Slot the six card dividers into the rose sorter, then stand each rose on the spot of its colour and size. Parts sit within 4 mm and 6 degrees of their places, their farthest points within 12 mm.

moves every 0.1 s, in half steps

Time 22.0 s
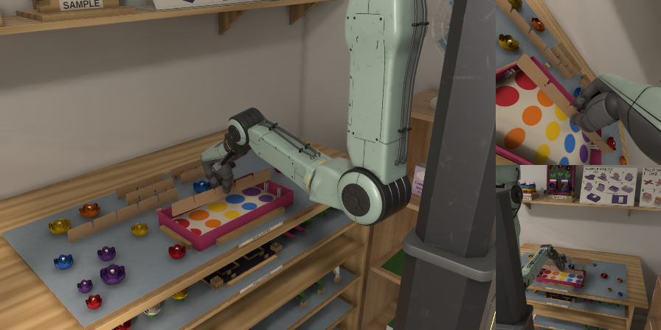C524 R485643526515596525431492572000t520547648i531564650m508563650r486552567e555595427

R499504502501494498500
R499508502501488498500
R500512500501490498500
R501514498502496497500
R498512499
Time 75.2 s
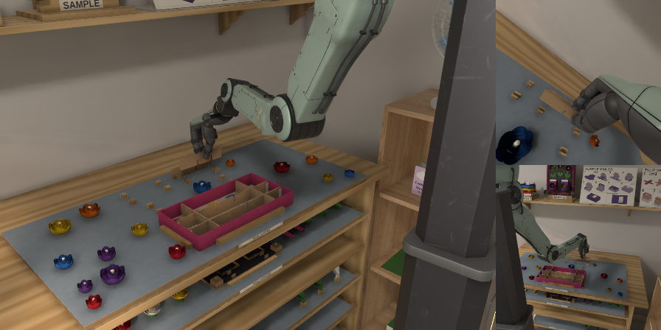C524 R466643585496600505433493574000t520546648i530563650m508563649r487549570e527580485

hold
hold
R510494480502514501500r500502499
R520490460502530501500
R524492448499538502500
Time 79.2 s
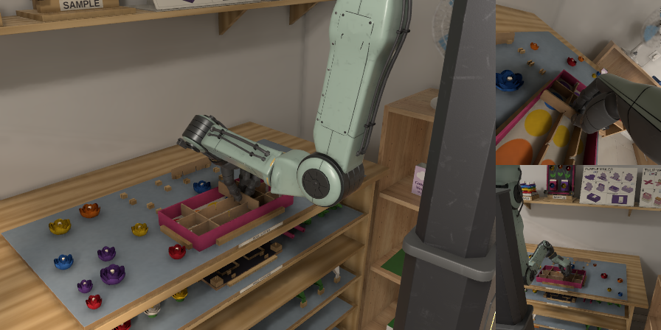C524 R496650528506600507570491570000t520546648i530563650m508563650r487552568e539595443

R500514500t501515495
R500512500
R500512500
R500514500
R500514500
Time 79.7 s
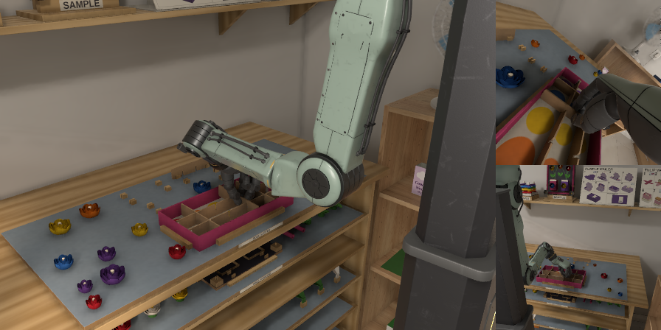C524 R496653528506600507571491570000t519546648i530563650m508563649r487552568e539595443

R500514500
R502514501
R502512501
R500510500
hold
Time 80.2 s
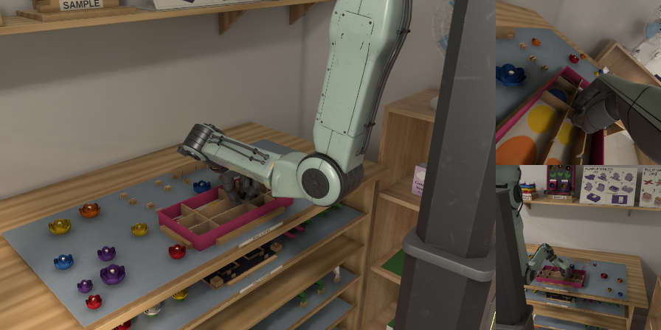C524 R496654528506600507570491570000t519546648i530563650m508563649r487552568e539595444

hold
Rt500510497i499496498m500496498
Rt500502500i500499500m500499500
R503506500t500499500i500501500m500501500
R502502501
R499484502t500499500i500501500m500501500
R499462504500498500500i500501500m500501500
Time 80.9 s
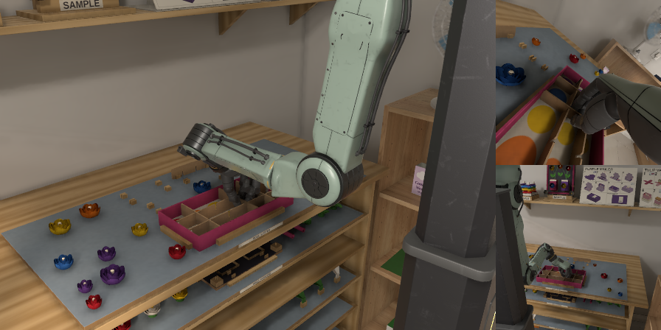C524 R496654528506600507570491570002t519544648i530565650m508565650r487552568e539595444

R492450517500486500500t500497500i500504500m500504500
R485452529498474499500t500492500i500509500m500510500r500498505
R480468543498468499500i500510500m500510500r500499506
R476484552498466499500t500495500r500499506
R472494557498464499500t501499500r500499506
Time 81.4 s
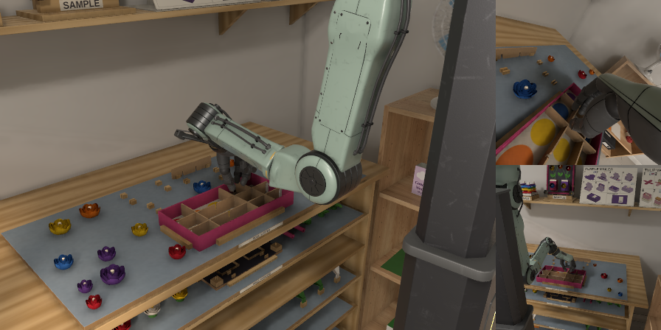C524 R492644537506600507552491585020t519536648i530575650m508575650r487551573e538595446

R470498555498464499500r500498505
R473500555501466498500i501500500r500498504
R473500555501466498500
R472502554500464500500r500500502
R472500557500464500500r500500501
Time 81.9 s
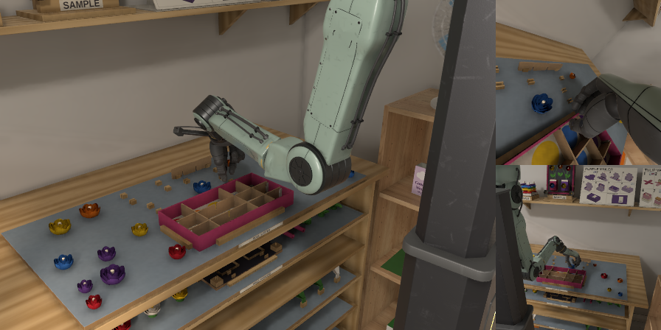C524 R484643553505600507521492597020t520536648i531576650m508576650r487548579e534593452

R472500557500466500500
R470500555500466500500
R473502555501464498500
R473500555501464498500
R472500554500466500500
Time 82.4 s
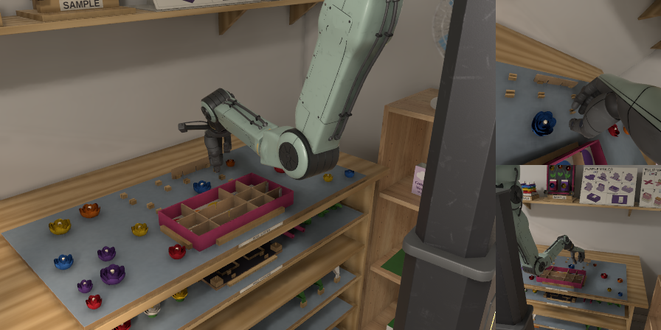C524 R477644568505600508487493599020t520536648i531576650m508576650r487548580e530590463

R472500557500466500500
R472500557500464500500
R472500557500464500500
R473500555503466500500
R472500554503466500500
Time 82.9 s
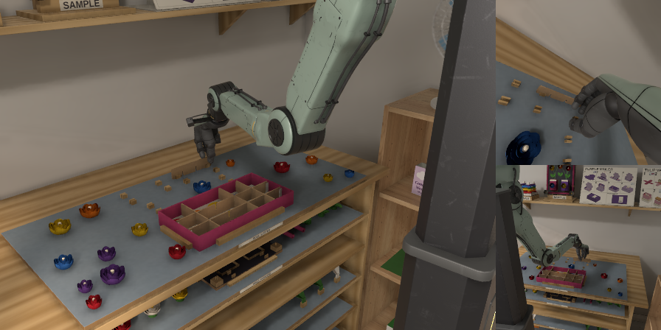C524 R469644584504599509456493589020t520536648i531576650m508576650r487548580e526583478

R472502554500466500500
R473502552500466500500
R479506544500472500500
R483510532502480501500
R489506517
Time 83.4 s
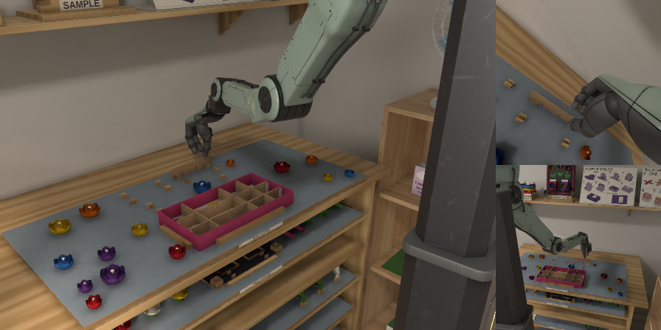C524 R463645597502599511433493574020t520536648i531576650m508576650r487548580e521571495

R498502503500498500500
hold
hold
R484500488506500495500
R468502473513500490500
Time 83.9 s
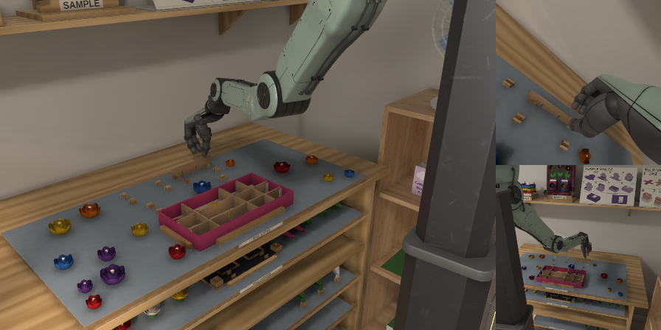C524 R461645596504599513432493573020t520536648i531576650m508576650r487548580e520571495

R458510463518500483500
R456518462519500482500
R468532473514500488500
R487542488
R497538498
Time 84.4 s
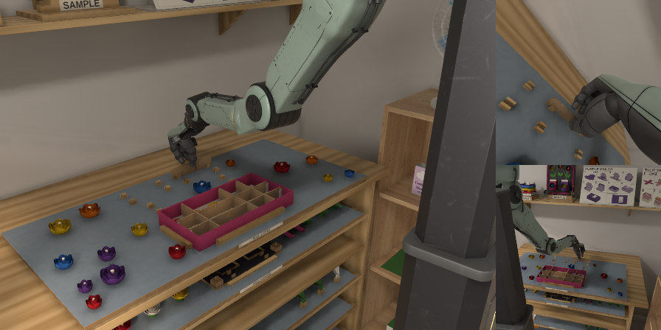C524 R453652589515596525431492572020t520536648i531576650m508576650r487548580e514574488

R500526500
R500512500
hold
hold
hold
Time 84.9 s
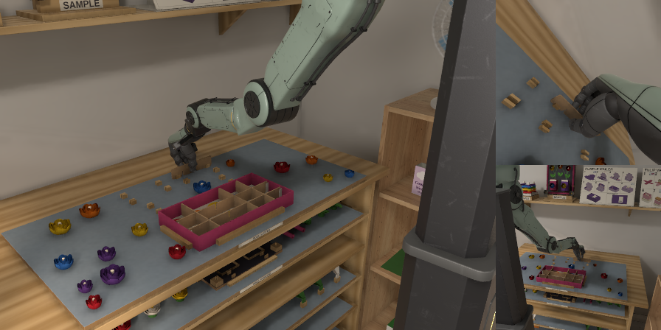C524 R453655589514596525431492572020t520536648i531576650m508576650r487548580e513573489

Rt500501500i500499500m500499500
Rt500504500i500496500m500496500
Rt500504500i500496500
Rt500504500i500495500m500495500
Rt500504500i500495500m500495500
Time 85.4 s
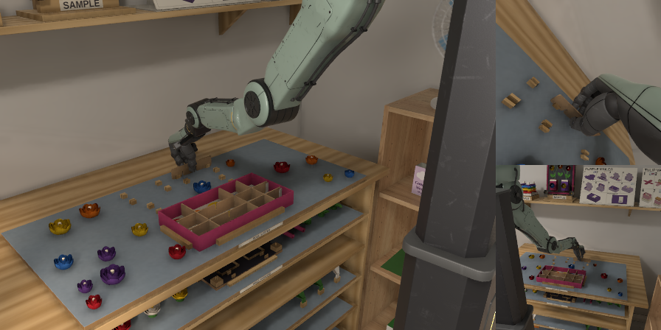C524 R453655589514596525431492572012t520540648i531571650m508571650r487548580e514573489

Rt500504500i500495500m500495500
Rt500504500i500495500m500495500
Rt499504500i500495500m500495500
Rt499504500i499495500m500495500
Rt500501500i499499500m500499500
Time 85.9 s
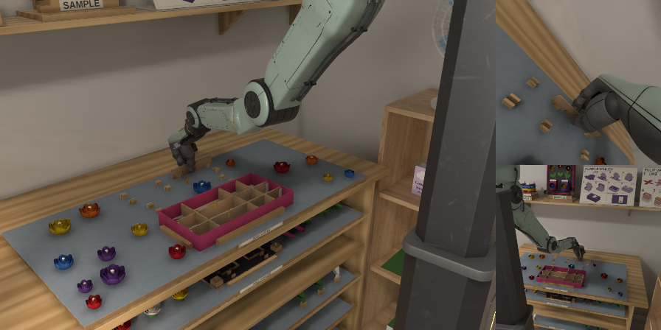C524 R453655589514596525431492572000t519545649i531564650m508565650r487548580e514573489

Rt501507497i499497498m500498498r500500498
Rt502514495i499494497m499495496r500500496
Rt502517494i498492497m499492496
R500490500r500500496
R500476500i498492497r500500497
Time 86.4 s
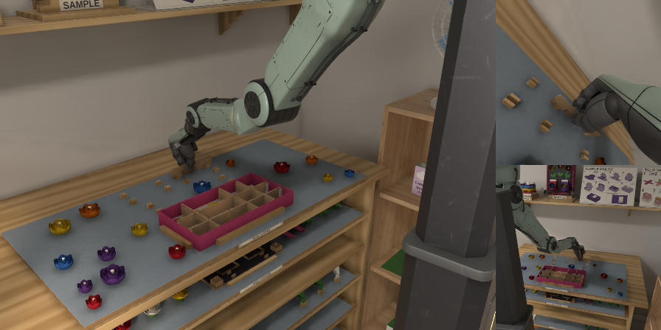C524 R453655589514596525431492572000t520547648i530564650m508564649r487548575e514573488

R500464500r500500497
R500458500r500501497
R500456500
R500460500t502516494r500501497
R500476500
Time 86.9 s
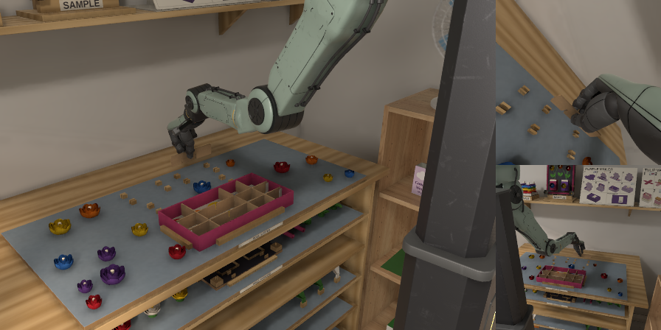C524 R453644589514596525431491572000t520547648i531563650m508564649r487550571e516576486

Rr500501497
R500500500
hold
R502498497498498499500r500501499
R510494477498486499500
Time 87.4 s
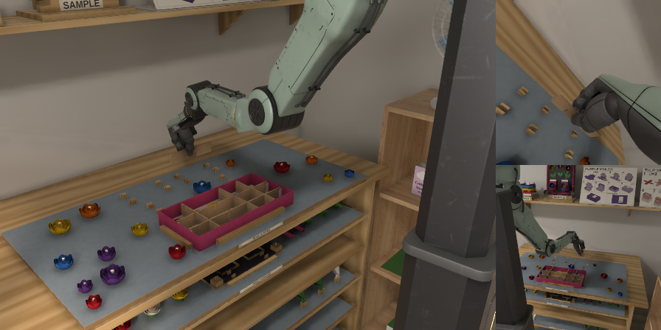C524 R453643589515596524431492572000t520547648i531563650m508564649r487551568e516576486

R520488457500472500500
R526490447502466501500
R526494442500464500500
R528500441498464499500
R526502442500464500500
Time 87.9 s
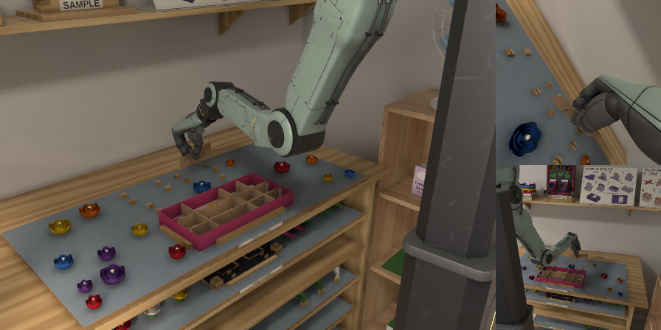C524 R459640575507596528412492548000t520547648i531564650m508564649r487551567e527585474

R526502442499464502500
R528502441497464500500
R528500441498462499500
R526500442498464499500
R526502442498464499500
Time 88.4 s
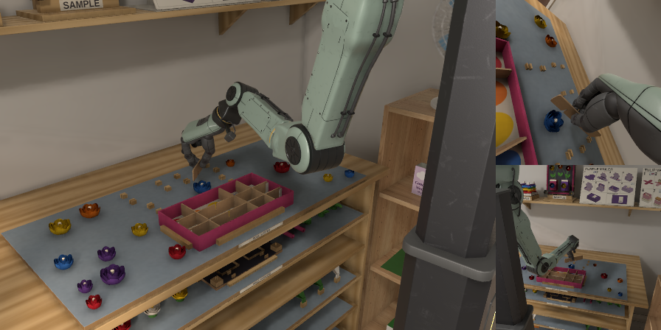C524 R466641559497596529401492515000t520547648i531564650m508564649r487551567e535590465

R526502442498464499500
R528500441497464500500
R528500441497464500500
R526502442498462499500
R525500444498462499500
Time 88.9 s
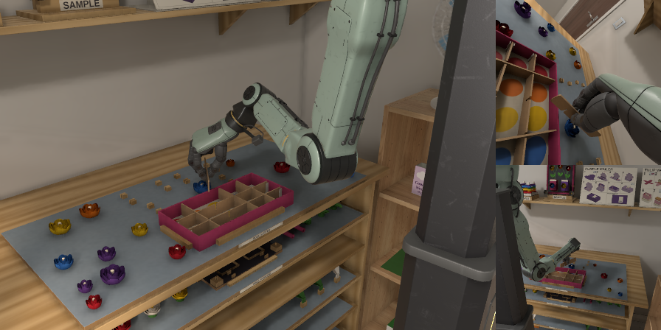C524 R473641543488596526402493481000t520547648i531564650m508564649r487551567e540593459

R526502442498464499500
R526502442498464499500
R528500443498464499500
R526500442497464500500
R526504442497464500500
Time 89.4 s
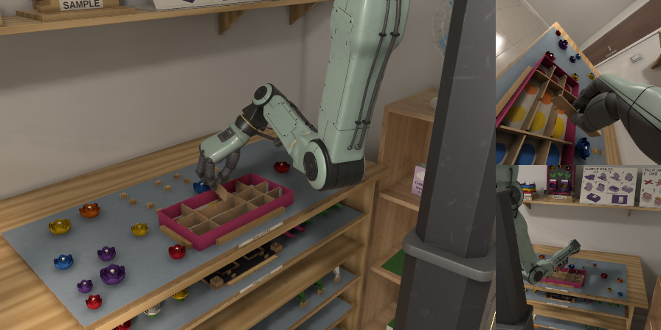C524 R479641527479596521414493449000t520547648i531564650m508564649r487551567e543594454

R526506447498464499500
R521510456498472499500
R514514468498482499500
R508512483498490499500
hold
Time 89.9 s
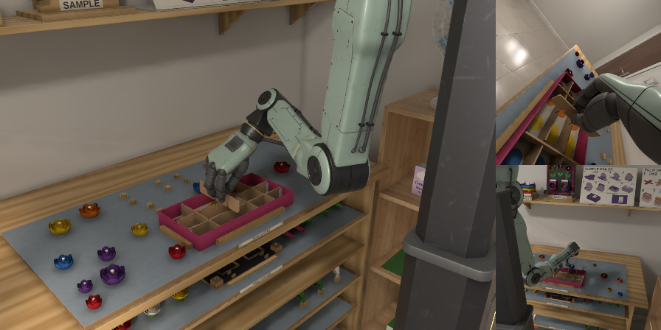C524 R484643516476596515428493431000t520547648i531564650m508564649r487551567e544594451

hold
hold
hold
R498504499501500498500
R497508500502498497500
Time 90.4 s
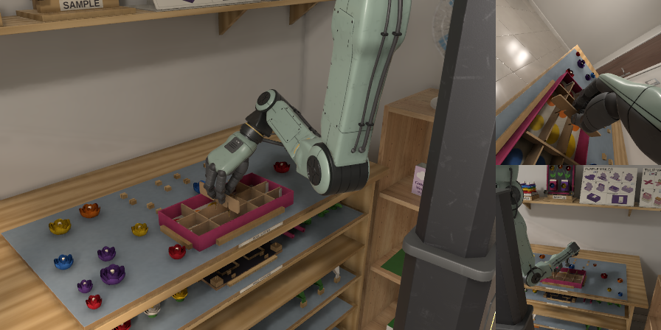C524 R484644516477596515428493431000t520547648i531564650m508564649r487551567e544594451

R497512500502498497500
R499512502
R500510500
R500510500
R500512500
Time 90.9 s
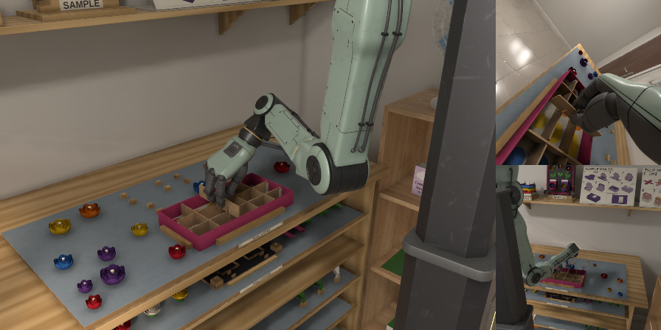C524 R484647516477596516428495430000t520547648i531563650m508564649r487551567e543594451

R500512500
R500514500
R497514500
R497514500
R499516502
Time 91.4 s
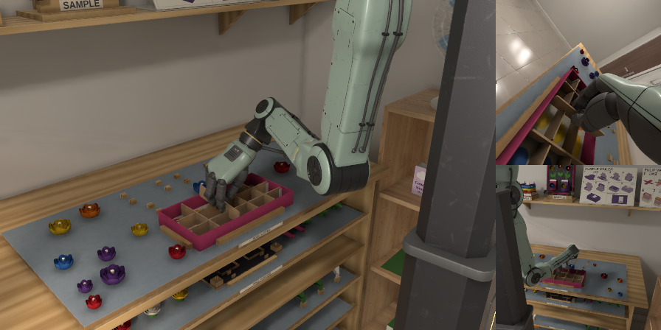C524 R484649516477596516428495430000t520547648i531563650m508564649r487551567e544594451

R499516502t501515495
R497520500
R497500500
hold
Rt502516494
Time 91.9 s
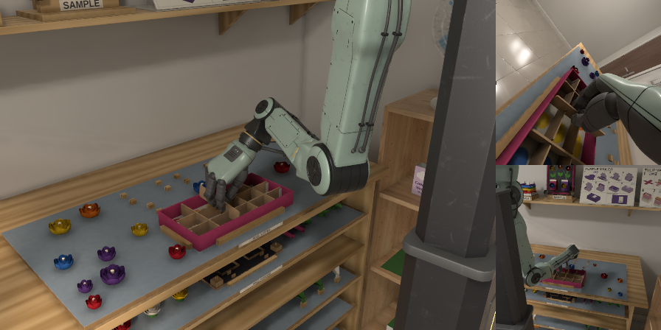C524 R484649516477596516428495430000t520547648i531563650m508564649r487551567e544595451

hold
R499502502
hold
R498502503498500499500
R498502503495500496500
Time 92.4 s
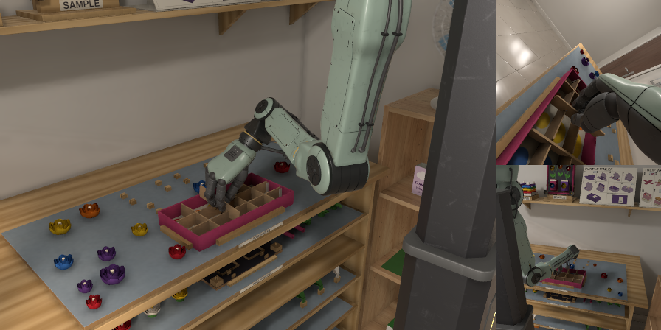C524 R484649516478596515428495430000t520547648i531563650m508564649r487551567e543594451

R498502503494500495500
R498502503494500495500
R498504503494500495500
R498504503495500494500
R498504503495500494500
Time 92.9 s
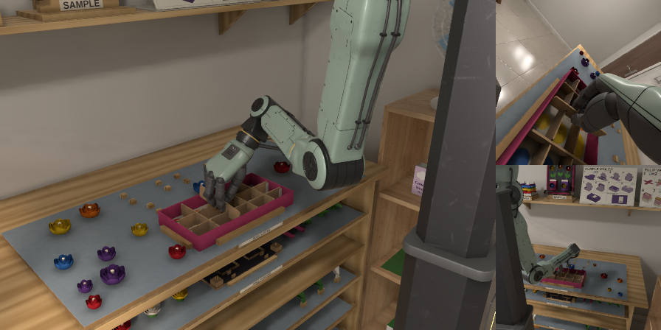C524 R484649516482598510428494431000t520547648i531563650m508564649r487551567e542594454

R498506503495500496500
R498506503495500496500
R498506503495500494500
hold
R498506503497500498500
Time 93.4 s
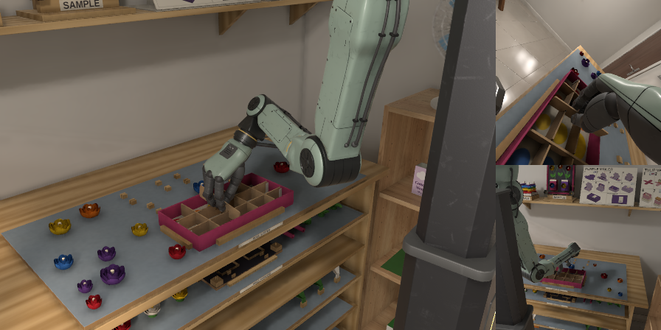C524 R484650516485599507428494430000t520547648i531564650m508564649r487551567e541593457

hold
hold
R498502503500500497500
R498496503498500496500
R498492503496500495500
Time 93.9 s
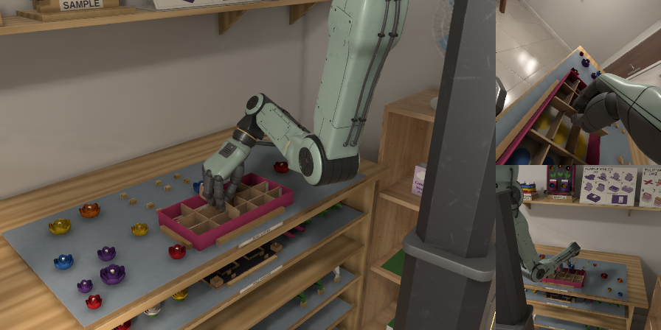C524 R484649516487599506428495430000t520547648i531564650m508564649r487551567e540593458

R498490503494500495500
R498492503494500495500
R499494502495500496500
R500496500498500496500
R500498500
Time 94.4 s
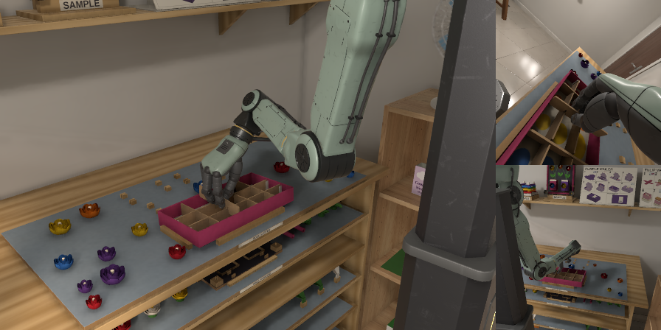C524 R483648517491600502428495430000t520547648i531564650m508564649r487551567e539592461

Rt500515495
hold
R500500500
R500504500497500498500
R498506499495500496500
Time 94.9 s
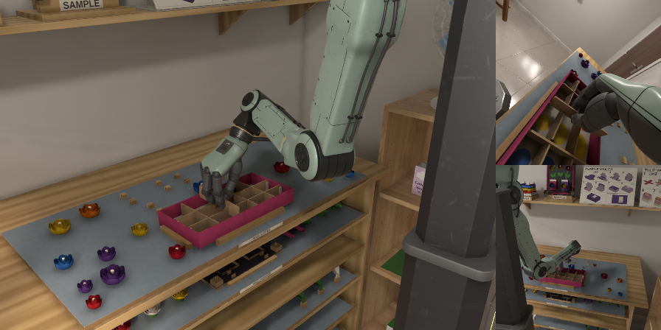C524 R484648517492600501428495431000t519547648i531564650m508564649r487551567e539592461

R498508499495502496500
R497508500
R499508502498500496500
R498508503
R496506502498500499500
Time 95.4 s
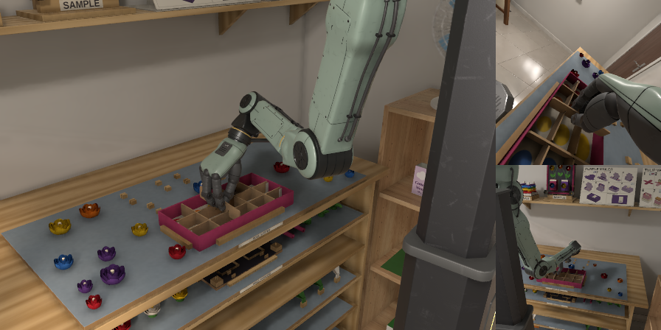C524 R484649516494600499428495431000t520547648i531564650m508563649r487551567e538591462

hold
R499504502
hold
Rt500512496i499494498m500495498
R498502503t500504499i500498499m500498499
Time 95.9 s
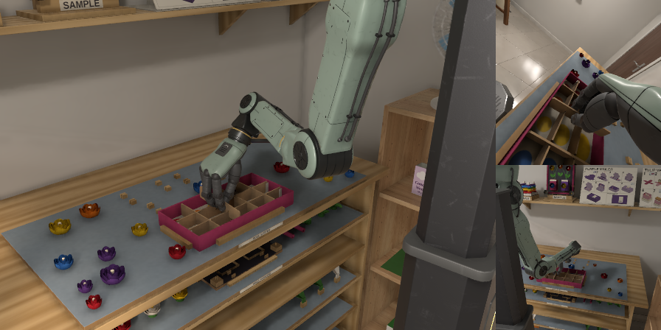C524 R484649516494600499428495431000t520546648i531564650m508564649r487551567e538591462

Rt500499500i500501500m500501500
R499502502
R497500500t500499500i499501500m500501500
R495490504i500501500m500501500
R491478508501502498500t500498500i500503500m500503500
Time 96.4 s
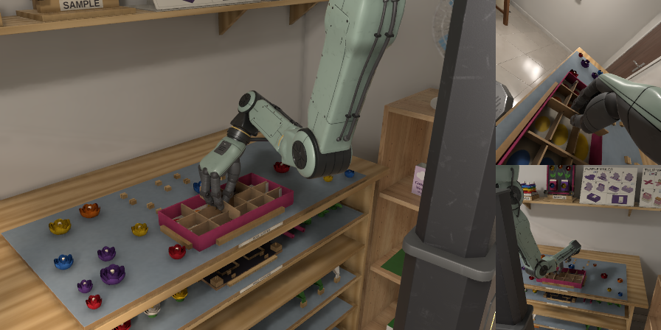C524 R483648517494600499428495431003t520544649i531566650m508566649r487551567e538591463

R486470515501502496500t499495500i500506500m500506500r500499503
R481466518502502494500i500506500r500497507
R480470523502502494500t500497500r500497508
R482476524501502496500t501500500r500499507
R490486523500502497500t500501500m500501500r500500505
